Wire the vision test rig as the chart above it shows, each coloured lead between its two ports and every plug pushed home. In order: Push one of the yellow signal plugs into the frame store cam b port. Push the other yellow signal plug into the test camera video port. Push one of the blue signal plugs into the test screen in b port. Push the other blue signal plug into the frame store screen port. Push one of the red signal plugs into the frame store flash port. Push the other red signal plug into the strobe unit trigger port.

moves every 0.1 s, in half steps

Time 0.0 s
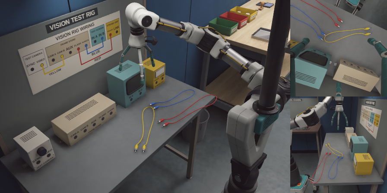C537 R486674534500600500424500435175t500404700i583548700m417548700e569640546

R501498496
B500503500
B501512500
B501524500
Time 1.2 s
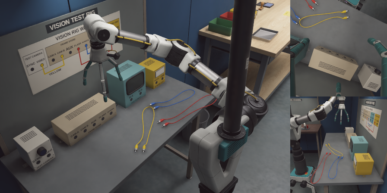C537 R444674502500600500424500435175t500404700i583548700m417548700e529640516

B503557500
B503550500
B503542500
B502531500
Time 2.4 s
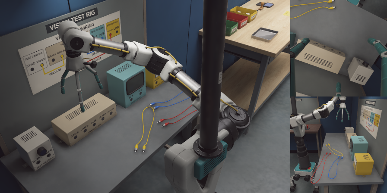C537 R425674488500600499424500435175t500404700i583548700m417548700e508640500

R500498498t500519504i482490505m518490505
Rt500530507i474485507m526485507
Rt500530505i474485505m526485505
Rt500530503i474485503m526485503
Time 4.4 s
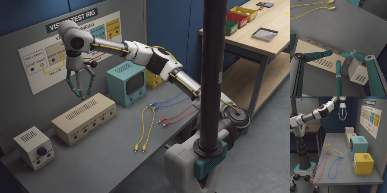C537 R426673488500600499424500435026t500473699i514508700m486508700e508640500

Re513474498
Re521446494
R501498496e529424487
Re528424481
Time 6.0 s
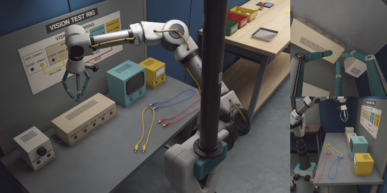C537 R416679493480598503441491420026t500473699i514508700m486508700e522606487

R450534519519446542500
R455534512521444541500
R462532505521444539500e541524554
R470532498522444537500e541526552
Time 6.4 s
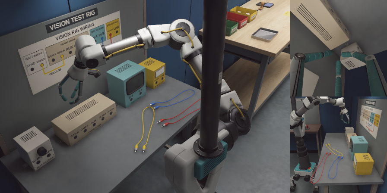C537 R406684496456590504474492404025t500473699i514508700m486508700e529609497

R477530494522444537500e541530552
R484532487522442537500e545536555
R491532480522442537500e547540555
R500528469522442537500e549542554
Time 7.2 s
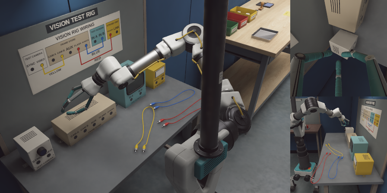C537 R404692485424562482540522411025t500473699i514508700m486508700e546621514

R538504438516446544500
R545496435516448548500
R551488432513452549500
R558480429513454551500
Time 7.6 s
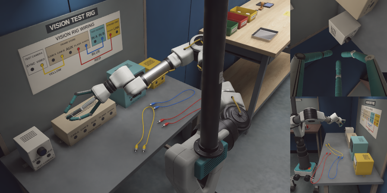C537 R411690474418545465554541427025t500473699i514508700m486508700e557639524

R564470429511454553500
R570462428510456557500
R576454429509458559500
R581448434509460561500
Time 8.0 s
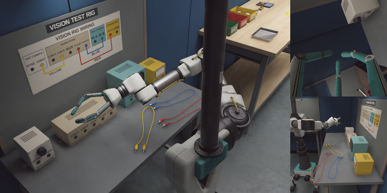C537 R425681459420518443552567448025t500473699i514508700m486508700e568656529

R587442439509462561500e554554506
R590442443507464560500e548542503
R590444452507466560500e543530500
R591450458509466561500
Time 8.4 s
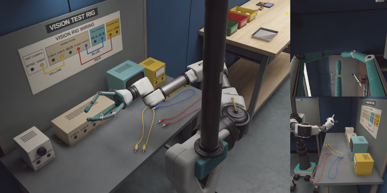C537 R442669449432494427533586461025t500473699i514508700m486508700e577665530

R594458465513464561500
R597472469517462560500
R596490477522462557500
R590514486529462550500e506492499
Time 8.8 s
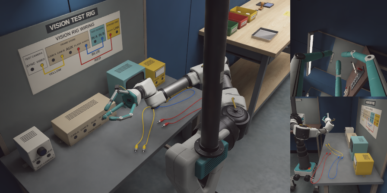C537 R461664444454482413506597477025t500473699i514508700m486508700e581668530

R582540497537462543500e498482500
R569572513546462535500e490474500
R556598527552464526500e482474501
R537614541554470516500e478470500
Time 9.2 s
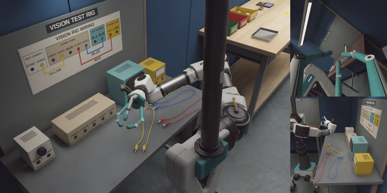C537 R475679446476500403487599503025t500473699i514508700m486508700e581664530

R523620553554476506500e476470500
R511618563551484499500e478480500
R503616570550490493500e478486500
R498614579547494488500e478488500
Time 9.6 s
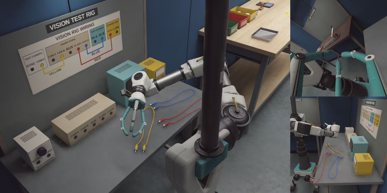C537 R477702458485529406486594531025t500473699i514508700m486508700e577661530

R496612585545498486500e474482499
R496608589544502484500e472480499
R497602593542504481500e478498500
R499596593541508479500e482506501
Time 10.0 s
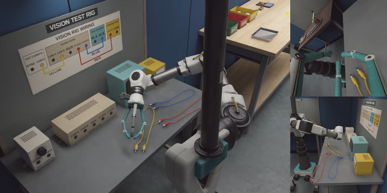C537 R477723475489553416496584554025t500473699i514508700m486508700e572658530

R502588590539508479500e482508501
R504574578532510482500e487514502
R503554560523508486500e494514501
R504530533514504492500
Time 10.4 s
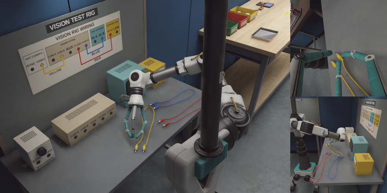C537 R478737489491568427508573567025t500473699i514508700m486508700e570661530

hold
hold
hold
R505504487500510500500
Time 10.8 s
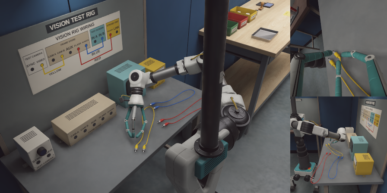C537 R478738490491569428508572569025t500473699i514508700m486508700e569661530

R511510474500522500500
R519520461500534500500
R524528458502538500500
R519532465500530500500
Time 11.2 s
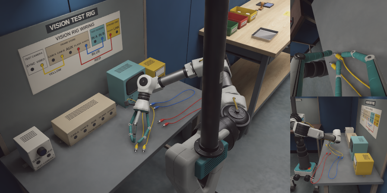C537 R480743484478570432522572566025t500473699i514508700m486508700e580662530

R510530478500518500500
R502526488
R499520494
R499510496
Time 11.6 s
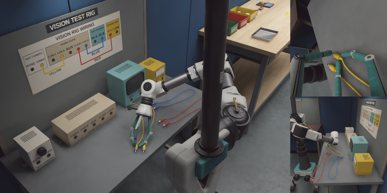C537 R481747483474569433525572565024t500473699i513506699m487506699e584665530

Ri500502500m500502500
Ri500504500m500504500
Ri501506501m500506501
Ri501508502m500508502
Ri488498498m513498498
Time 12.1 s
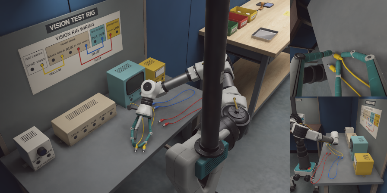C537 R481747483474569433525572565024t500473699i513507699m487507699e583665530

Ri477491491m524492491
Ri480492492m520493492
Ri482496493m517497493
Ri482499494m516500495
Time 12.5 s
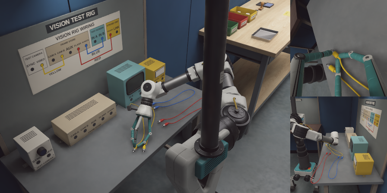C537 R481748483474569433525572565015t500473699i508502697m493503697e583665530

hold
R500498498m516499495
hold
hold
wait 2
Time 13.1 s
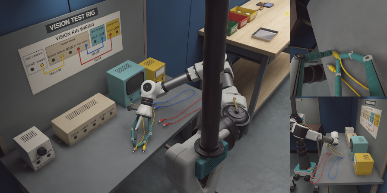C537 R481748483474569433525572565016t500473699i508503698m492503698e583665530

R493480497e498488500
R484460497500502500500e496480499
R468438498500514500500e500472498
R458428496500528500500e513472496
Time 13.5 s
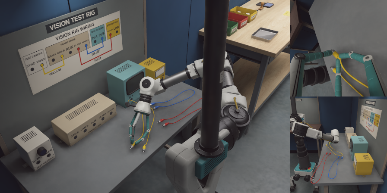C537 R477741483471569434528572563016t500473699i508503698m492503698e583662530

R452440495500546500500e532474494
R452460495500558500500e540486493
R454480494500566500500e540494493
R456488494500568502500e532496494
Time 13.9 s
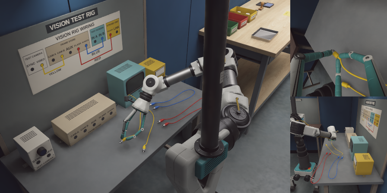C537 R467734484450570448549572550016t500473699i508503698m492504698e588658528

R457494492502568500500e519486495
R457494490502566500500e491464496
R461494491500556502500
R467496490500546502500
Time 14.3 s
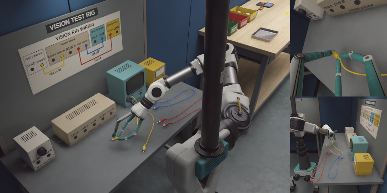C537 R459734484434569471563572529016t500473699i508503698m492504698e587652528

R473496493500540500500
R480496488498534498500e406356458
R489498484499526496500e429404466
R489498492500522498500e468470488
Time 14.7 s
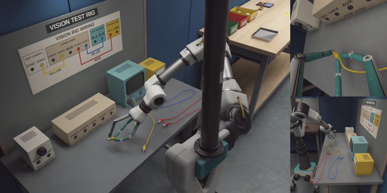C537 R455734483430570483568572516016t500473699i508503698m492504698e572629522

R486498499500520500500e500528512
R485498505500520500500e509548520
R486498501502520500500e501540516
R486496497502518500500e499538514
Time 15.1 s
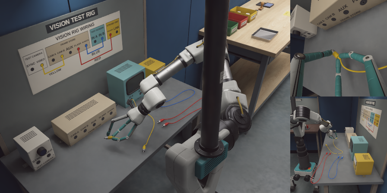C537 R453734484429569490569572509016t500473699i508503698m492504698e572635524

R487496494502518500500e492532511
R485496495502520500500
R475496493502534498500
R461496491500552498500e419542507
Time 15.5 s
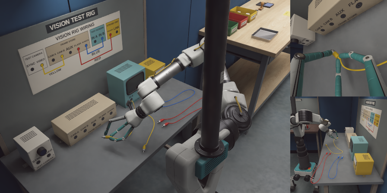C537 R449733485429570503570571497016t500473699i507503698m492504698e568641526

R449496490500564500500e385534495
R443494489502568502500e363524483
R443496491502570502500e350520466
R440498495502568502500e353518456
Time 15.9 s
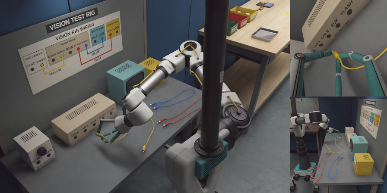C537 R440733486435570531563572469016t500473699i507503698m492504698e545645523

R436516504502562500500
R434526516502550500500
R445534522502532500500
R459530525
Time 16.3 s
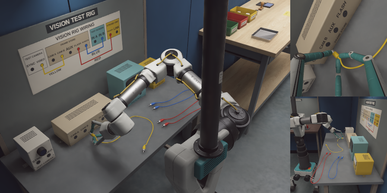C537 R430738490447570548552572453016t500473699i507503698m492504698e524651516

R478520518
hold
hold
hold
hold
